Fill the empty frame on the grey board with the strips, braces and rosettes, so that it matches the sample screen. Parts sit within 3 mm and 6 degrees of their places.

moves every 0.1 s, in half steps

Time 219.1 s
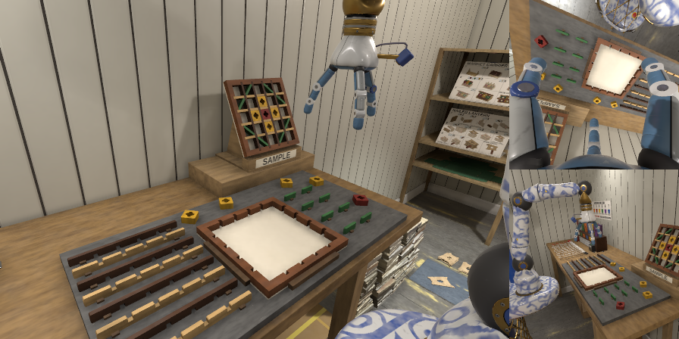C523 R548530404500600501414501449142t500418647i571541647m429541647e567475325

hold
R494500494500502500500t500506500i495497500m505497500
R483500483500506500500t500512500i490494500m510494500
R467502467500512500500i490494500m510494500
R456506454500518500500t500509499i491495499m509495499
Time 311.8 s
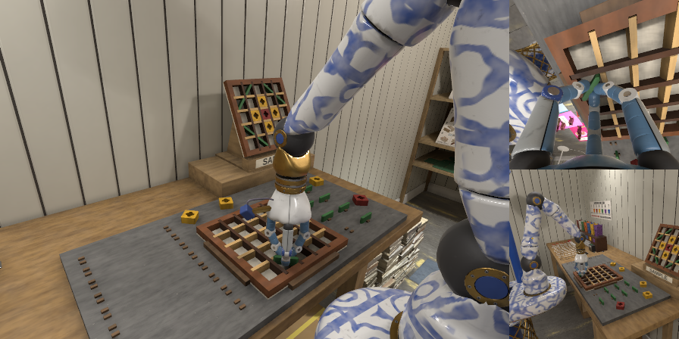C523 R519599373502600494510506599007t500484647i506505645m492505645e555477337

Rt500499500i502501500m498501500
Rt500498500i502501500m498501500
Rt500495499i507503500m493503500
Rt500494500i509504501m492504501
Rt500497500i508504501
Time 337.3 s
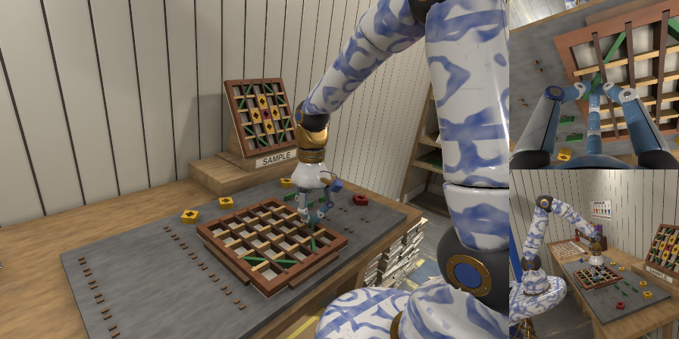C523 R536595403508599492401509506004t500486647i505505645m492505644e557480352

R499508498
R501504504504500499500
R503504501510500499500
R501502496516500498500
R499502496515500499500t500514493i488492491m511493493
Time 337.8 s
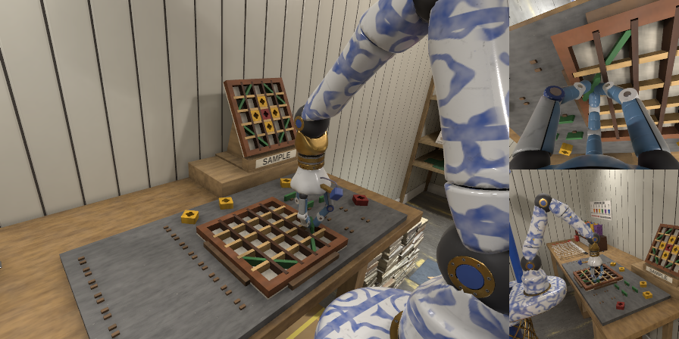C523 R536597403510600500401510506004t500486647i506505645m493505644e557479349

R497502499
R500502500501500504500
R504502499500500506500
R502504499i490490492
R500504500
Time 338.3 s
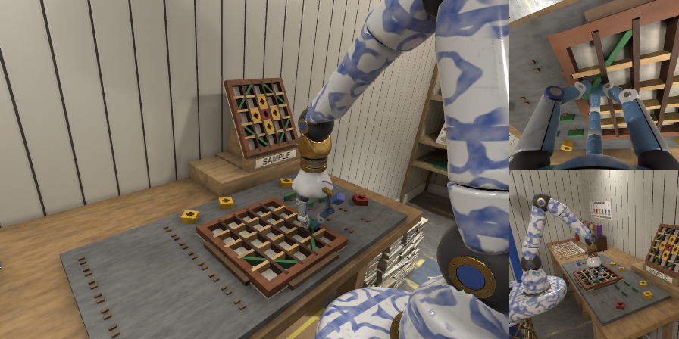C523 R536598403507600505400507507004t500487647i505506645m493506644e558479348

hold
R502500499
hold
hold
Rt500511495i493492494m508494495
Rt500504498i497497498m503498498
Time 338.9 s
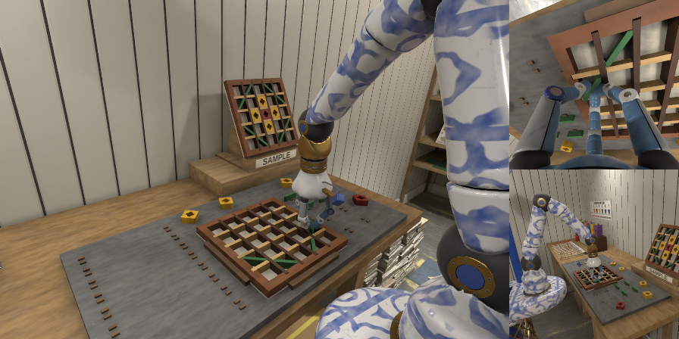C523 R536598403507600504400507507004t500487647i505506645m493506644e558479348

Rt500499500i501500500m499500500
Rt500499500i501501500m499501500
Rt500498500i502501500m498501500
Rt500498500i502501500m498501500
Rt500495499i507503500m495502500
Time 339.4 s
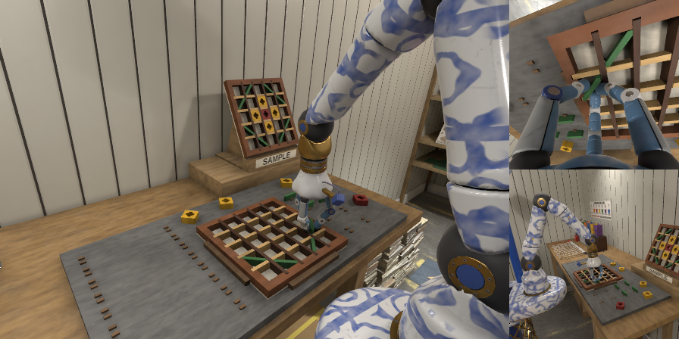C523 R536598403507600504400507507009t500484647i507507645m491507645e558479348

Rt500495499i509504501m493503501
Rt500497499i509503501
Rt500499500m495502501
R500498500i504501501m497501501
R500488500i504501502
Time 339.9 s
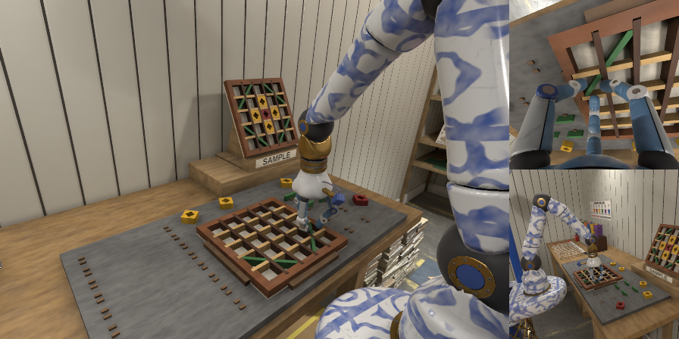C523 R536598403507600504400507507023t500479646i515510645m484510646e558479348

R501476504i502500501
R502472518499510503500t500501500
R504476535499522504500
R507486549499530503500
R507492555499534503500
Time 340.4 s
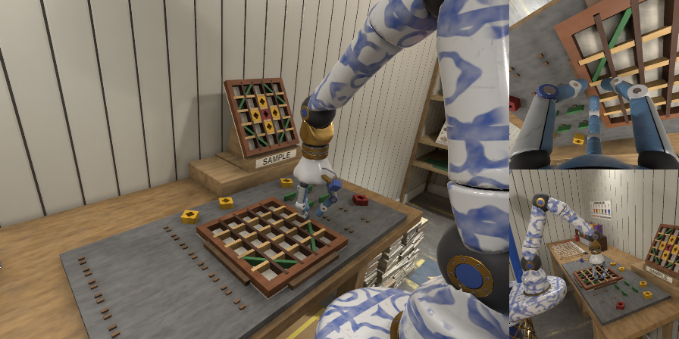C523 R537592410506600503402505521024t500480646i518510647m483510646e559479350

R508498559499536504500
R508500557501536504500e482518534
R508500557501534502500
R508500557501534504500
R510506558501534504500
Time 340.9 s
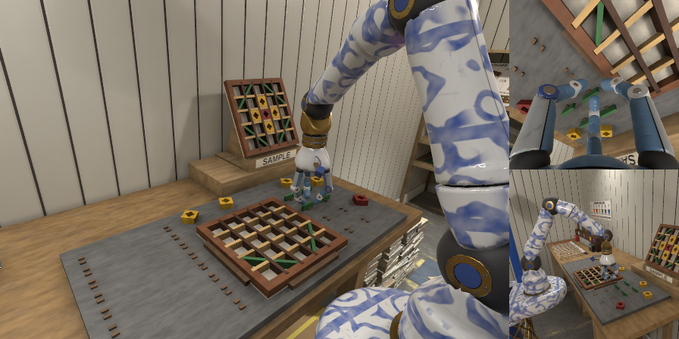C523 R539592426503600501415502552024t500480646i518510647m483510646e555484360

R509508554501534504500
R506516547501532504500
R506520536501528502500
R504520522501520502500
R501516508501512502500
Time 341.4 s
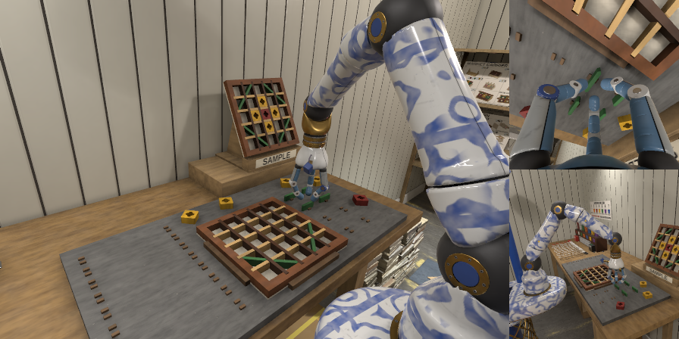C523 R541596437501600500431501573024t500480646i518510647m483510646e552491369

R500508500501506502500
hold
R500500500
hold
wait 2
R500506500
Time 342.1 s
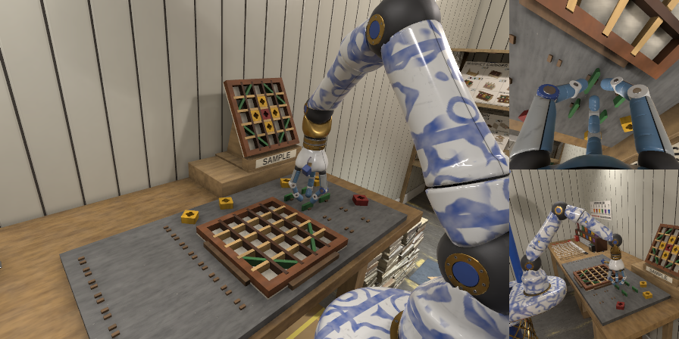C523 R541598437500600500434500575024t500480646i518510647m483510646e552491370

R500512500502500499500
R500516500
R499516498t500502500i498499500m501499500
R500514500t500505500i496498500m503498500
R500510500i496498500
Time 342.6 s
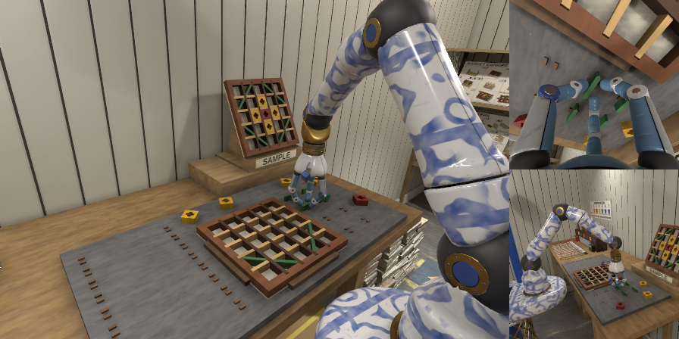C523 R540602437500600501434500575021t500482646i516509647m484510646e552492371

Rt500505500i496497500m504498500
Rt500505500i496497500m504498500
R502500499t500502500i495497500m504498500
Rt500499500i500500499m504497500
R500500500i501500499m504497500
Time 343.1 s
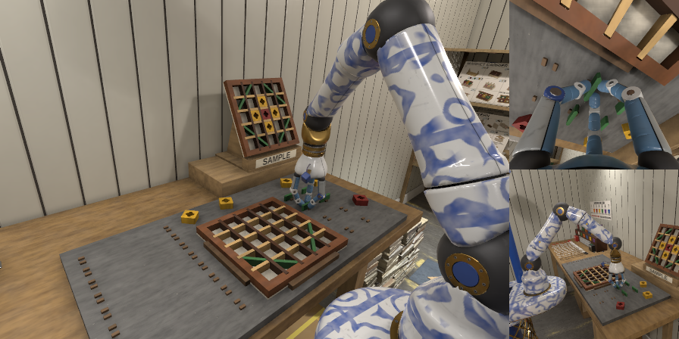C523 R541602437500600501434500575012t500485647i511507647m489508647e552493371

Rm504497500
Rm502498500
R500496500t500507497i494496497m505496496
R500482500t500512495i488493494m510493493
R499468498t500515493i484491491m514491490
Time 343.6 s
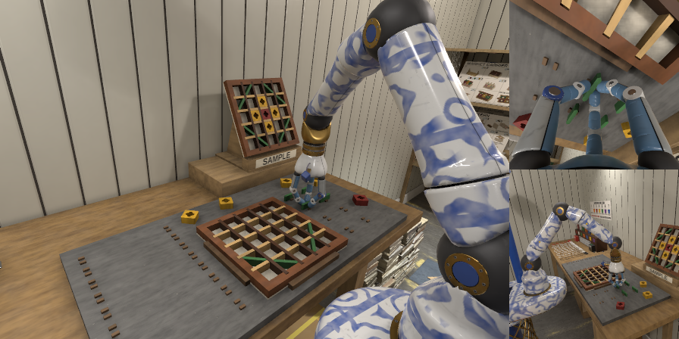C523 R540602437500600501434500575009t500485647i511507645m493506646e552492370

R494460494500496500500t500514493i489492493m511491492
R483456489498492501500t500514493m510490493
R467462473497486499500i492492495m509490493
R449472459497480499500
R433480443495474498500
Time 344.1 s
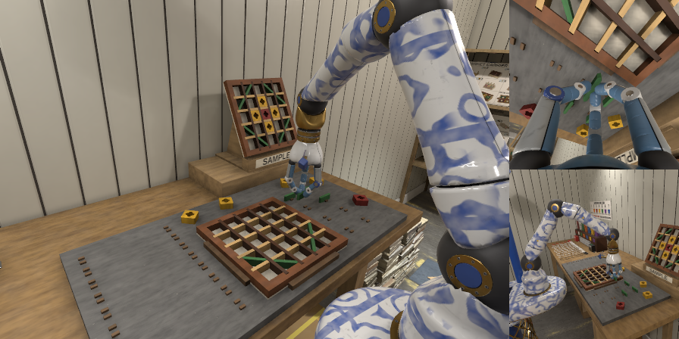C523 R534591431501600500427500568004t500487646i507506644m495505645e552487363

R421486435493468498500i492491494m508489493
R416492430493466498500
R418498430493468498500
R418500430496468499500
R418500430496468499500i493490494m508488493
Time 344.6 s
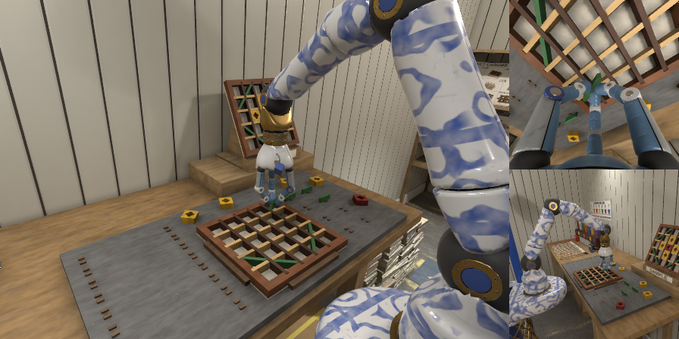C523 R511589412503600496410505543004t500487647i507505644m495505645e547485356

R418502430493468498500
R421504435493470498500
R428508441496472499500
R440512451496476499500i494491495m506488494
R454518461496480499500
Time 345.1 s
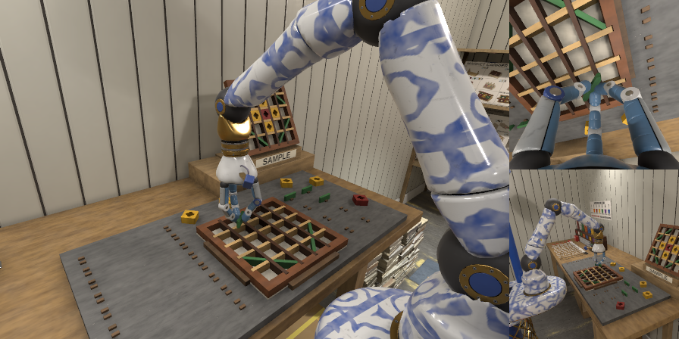C523 R493590396507600493402508518004t500486647i507505644m495505645e539487353

R467520472496484501500
R481520483498490501500
R494518494498494501500
hold
Rt500515492i495490496m505487494
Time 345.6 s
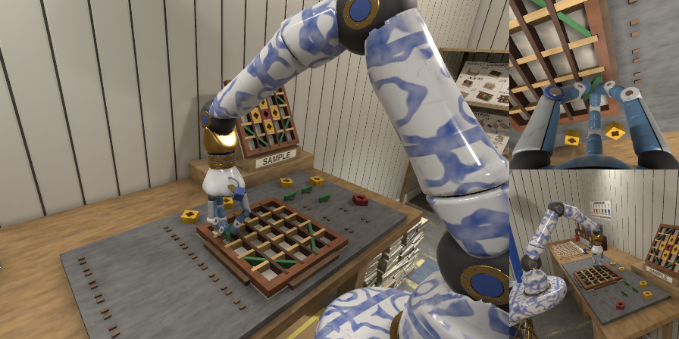C523 R487595390508599491401509507004t500486647i507505644m495505645e536489354

R500500500
hold
hold
hold
Ri497490495
hold
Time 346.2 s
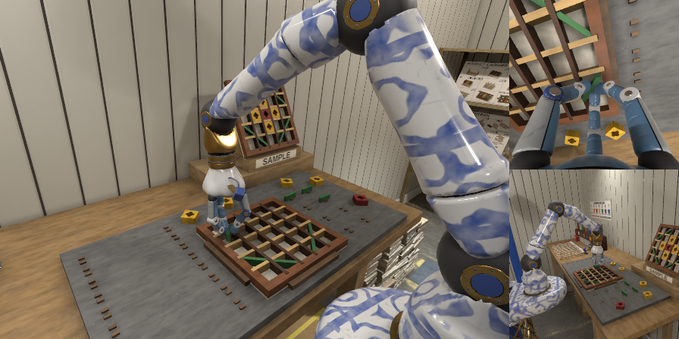C523 R486595390508599491401508507004t500486647i507504645m494504645e536489354

hold
R500504500498496501500
R499508503494494500500
R498508505
Rt500516491i497490496m504488495
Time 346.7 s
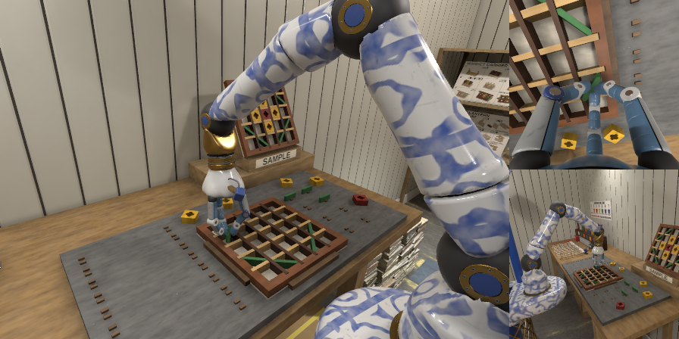C523 R486597391508599489400509504004t500486647i507504644m495504645e535491356

R502502499508500499500
R501502497516500498500
R499502496515500499500
R497502499
R500502500501500504500
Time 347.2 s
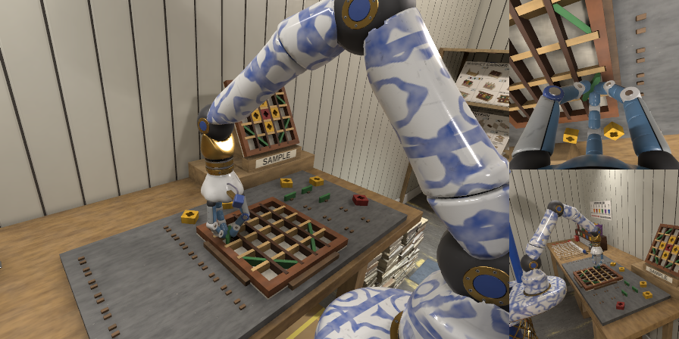C523 R486598391508600497400508505004t500486647i507504644m495504645e534489352

R502502499500500506500
R504502499t500514493i489493492m512492491
R502504499
hold
hold
hold
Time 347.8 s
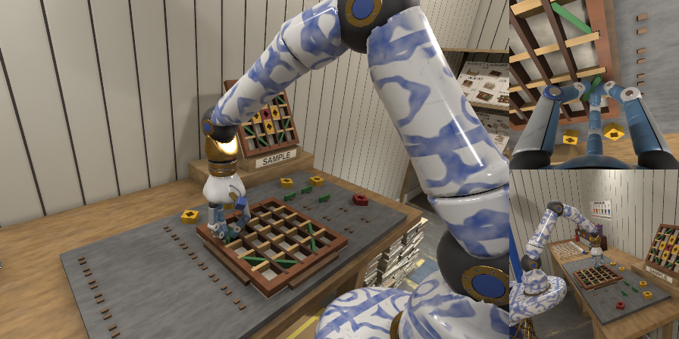C523 R486598390506600497400506505003t500486647i507505644m495505644e535489352

Rt500507497i494496497m506496496
Rt500499500i500499500m501500500
Ri501500500m499500500
Rt500498500i501501500m499501500
Rt500499499i502501499m498501499
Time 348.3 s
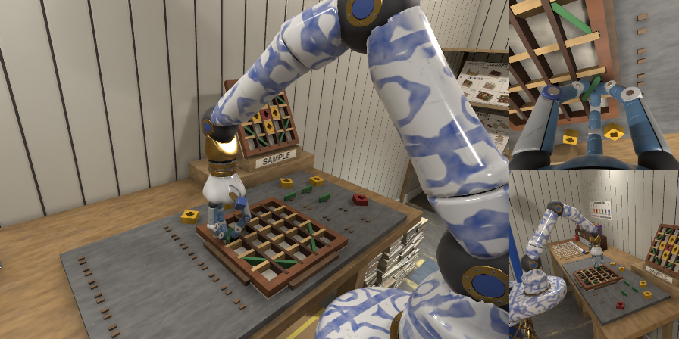C523 R486598390506600497400506505007t500483647i508506645m494506645e535489352

Rt500498500i502501500m498501500
Rt500495500i506503501m491504501
Rt500496500i507503502m491504502
Rt500498500i507503502m492503502
Rm495502501
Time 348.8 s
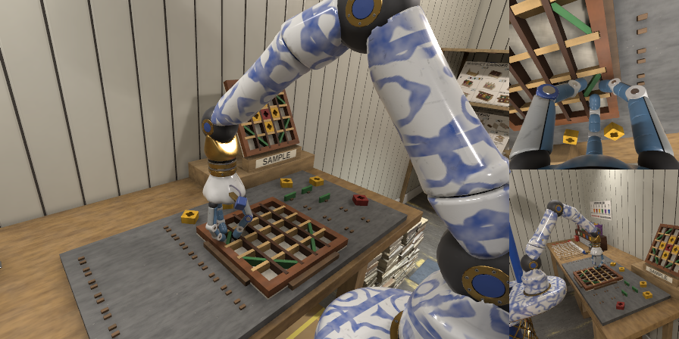C523 R486598390506600497400506505020t500479647i514509645m486509646e535489352

R500492500m496501501
R500480500m495501501
R509472507501504502500t500501500m498500501
R525474523501508502500
R546480539500514500500m501500500
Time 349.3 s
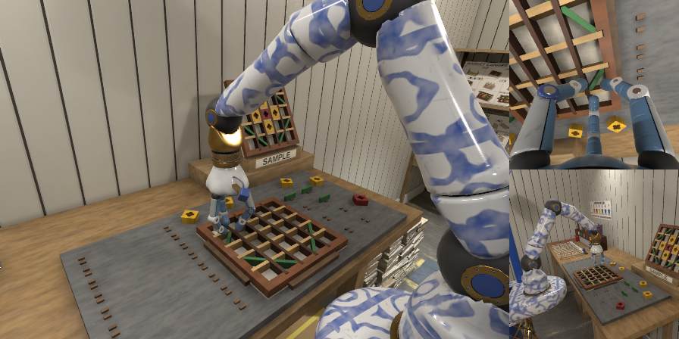C523 R489593393505600498400505508024t500480647i517510646m482510647e539487351

R567486557500522500500
R579490567503526501500
R582494568503526501500e524496513
R584498570502526499500e521500516
R585500572502528499500e521504522
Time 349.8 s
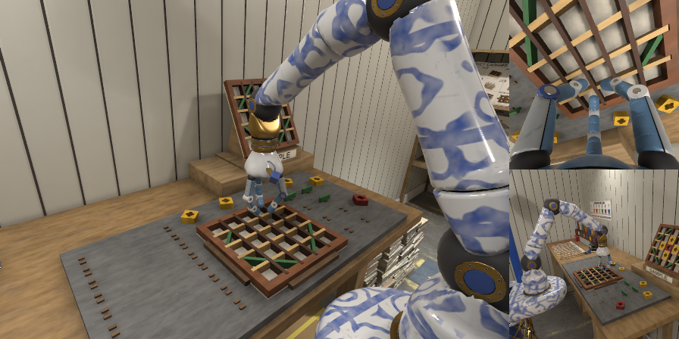C523 R509591410503600498405504531024t500480647i517510646m483510647e546485355

R584500570503528501500
R584500570503526501500
R585500572503526501500
R582500570503526501500
R582500570503526501500
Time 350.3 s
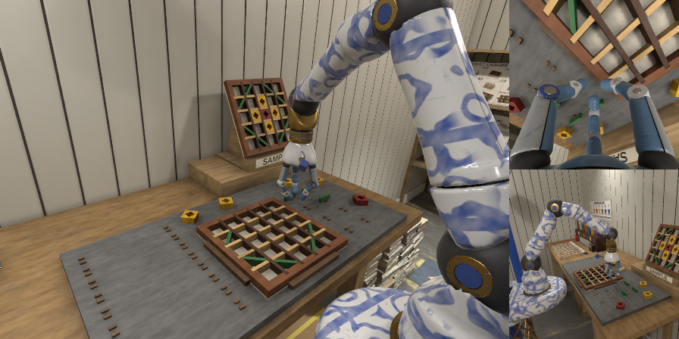C523 R533591430501600498416502554024t500480647i517510646m483510647e552488364

R582502568502526499500
R578506564502526499500
R566510555504522501500
R555514546504518501500
R543518536502514499500
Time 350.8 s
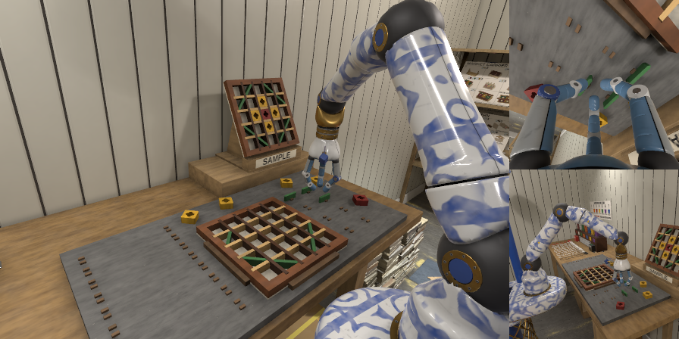C523 R552593447500600500430501571024t500480647i517510646m483510647e557494375

R527522522502510499500
R512520509503508501500
R503514503
hold
hold
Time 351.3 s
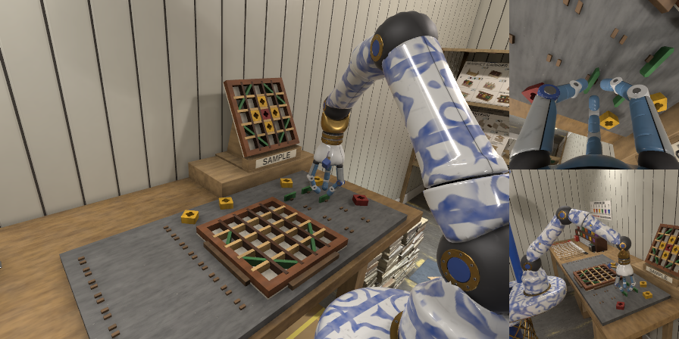C523 R556598450500600500434500575024t500480647i517510646m483510647e558497378

hold
hold
hold
R499506498
R499512498
R499516498
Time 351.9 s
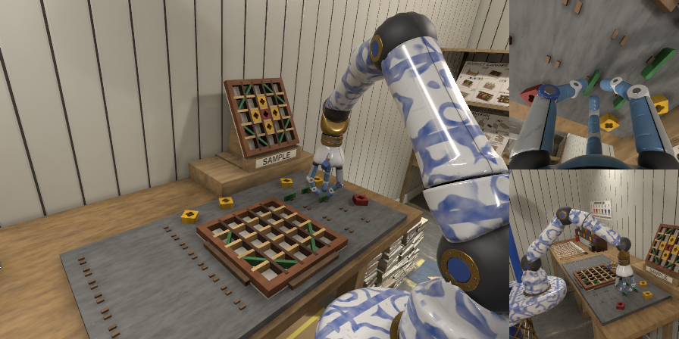C523 R555599450500600501434500575024t500480647i517510646m483510647e558497379

R502516499t500503500i498499501m503498500
R502514499t500506500i496498501m505497500
R500510500i496498500
Rt500506500i495497500m505497500
Rt500506500i494497500m505497500
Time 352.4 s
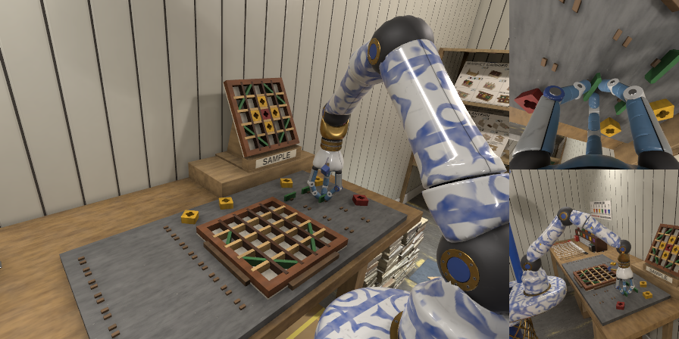C523 R556602450500600500434500575013t500486647i513508647m487508647e558498380

Rt500500499m503498499
Ri494496499m500499499
R500500500i494495499
Ri494495499
Rt500507497i495496496m507496496
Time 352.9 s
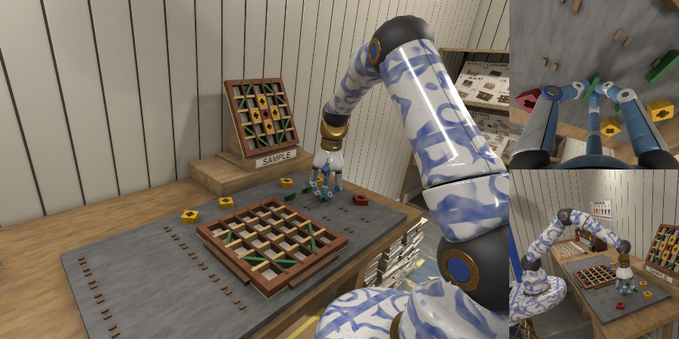C523 R556602450500600501434500575009t500484647i506505648m488507647e558498380

R500496500t500512495i491493492m513492493
R500484500t500516492i487491489m517490490
R499470498t500515493i488490491m512491493
R496460495498504501500m513491492
R488456490498510501500t500513493
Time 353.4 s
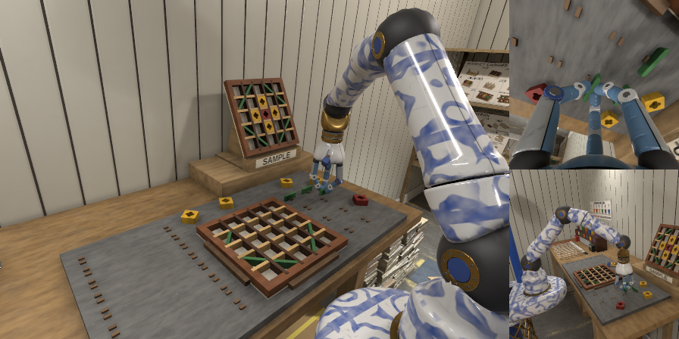C523 R555595449500600500436500577003t500486646i505505646m494505645e558496377

R473462478496518501500i488489491
R458472466494526502500
R449480459494532502500
R446486456494536502500
R445494454494536502500
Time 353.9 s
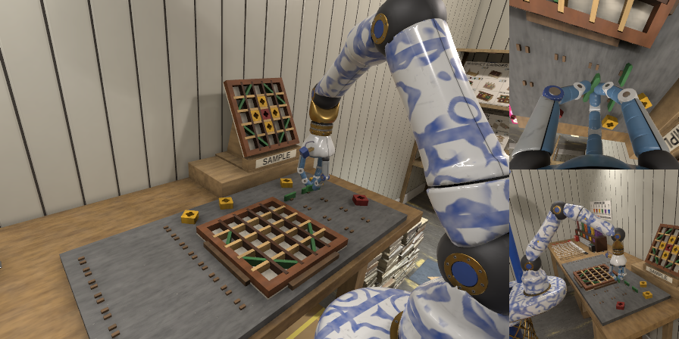C523 R544589440498600497457502590003t500486646i505505646m494505645e554491369

R445498454495534504500
R445500452495534504500
R445504454492534503500
R448508457492532503500i489489491
R451510458495530504500e479494478
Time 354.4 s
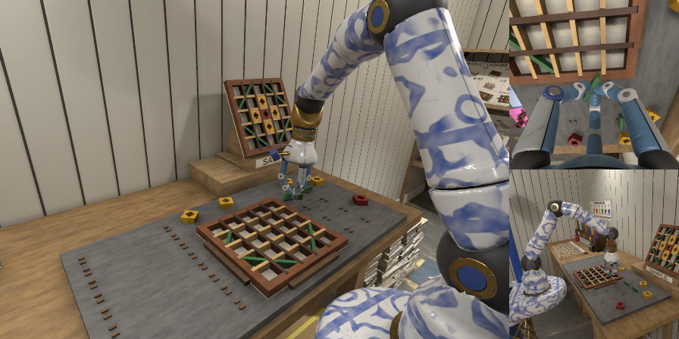C523 R528590426493600493491506599003t500486646i506505646m494505645e549488362

R462516465497526503500
R472522476496522501500
R485520488496516501500
R497516497499510503500
R500510500
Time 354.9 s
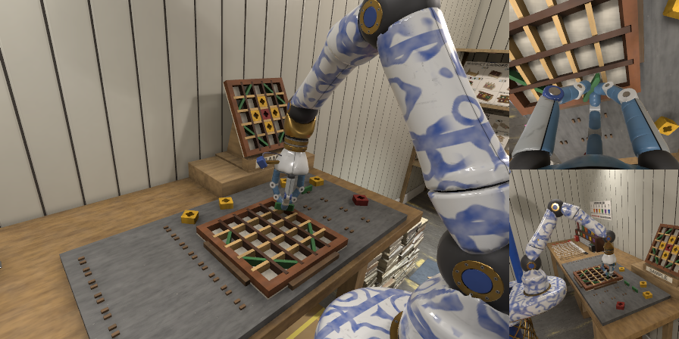C523 R522595421490599493507508599003t500486646i506504646m494505645e546488360

hold
hold
R500498500
Rt499514493i490489492
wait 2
R501504502497504499500
R501510504497508499500
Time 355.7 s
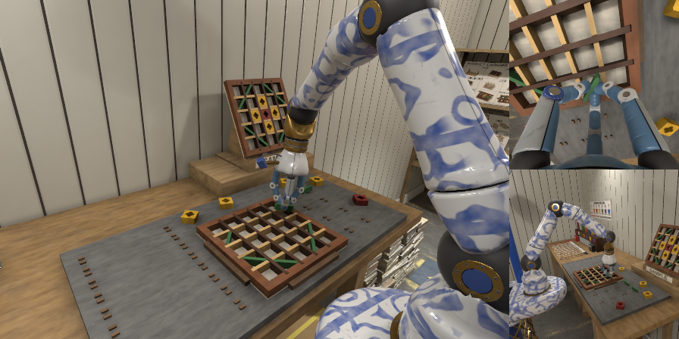C523 R522596421490599492508509599003t500486646i506504646m494505645e546488361

R503508503498506501500
R504504499499504498500
R501502497499502490500
R496502499498500484500
R494502502500498487500
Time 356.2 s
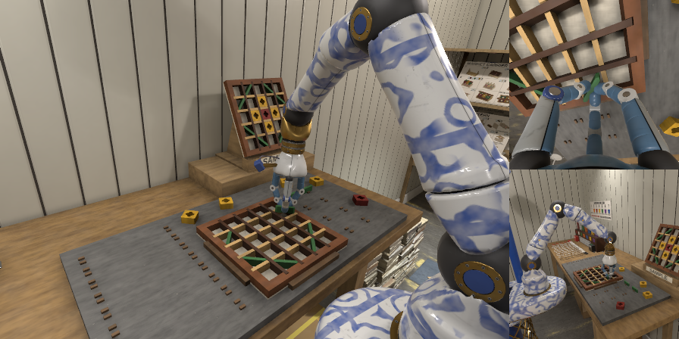C523 R523597421495599491512510599003t500486646i506504646m494505645e543490362

R499502503t499514493i491488492
R502504499504500499500
R501504497506500500500
R499502498
R500502500502500499500
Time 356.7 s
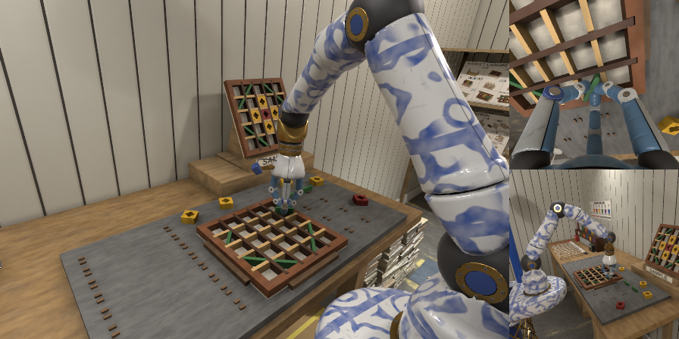C523 R522598422499600494511506599003t500486646i506504646m495505645e542490361

R500502500
hold
hold
Rt500508496i495494496m506495496
Rt500501500i499500500m501500500
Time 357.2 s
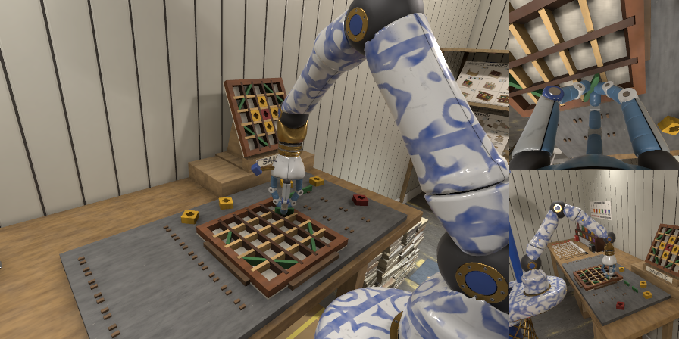C523 R522598422499600494511506599003t500486646i506504646m495505645e541490361

Rt500499500i501500500m499500500
Rt500498500i501501500m499501500
Rt500498499i502500499m498501499
Rt500498499i502501499m498501499
Rt500494500i509505500m492504501
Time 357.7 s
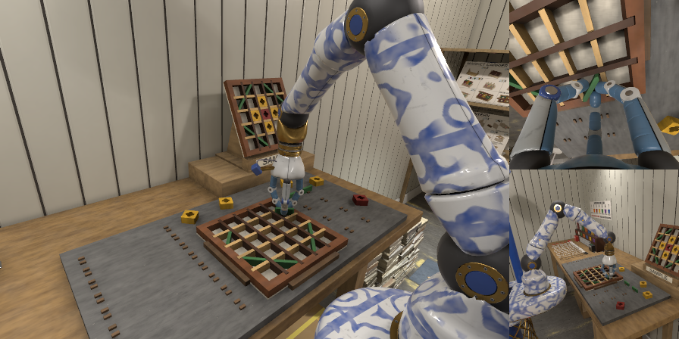C523 R522598422499600494511506599009t500482646i509506646m493507644e541490361

Rm491503502
Rt500497500m492503502
Rt500501500m495501501
R500494500i503501501
R500482500m497501501
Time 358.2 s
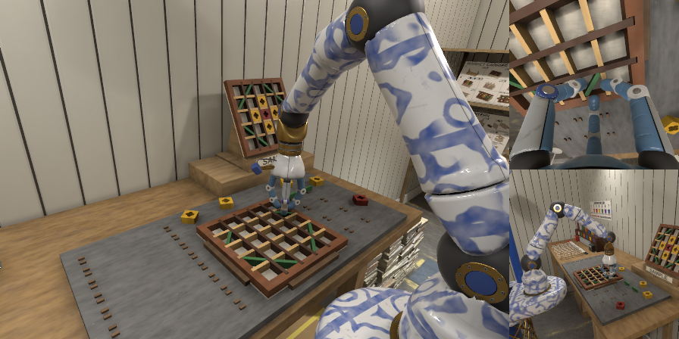C523 R522597422499600494511506599024t500479647i517510646m483510646e542490361

R501474508500494500500t500501500i501500500m499500500
R506476521501484502500
R508484535503474501500
R511492543502468499500
R512496545502464499500
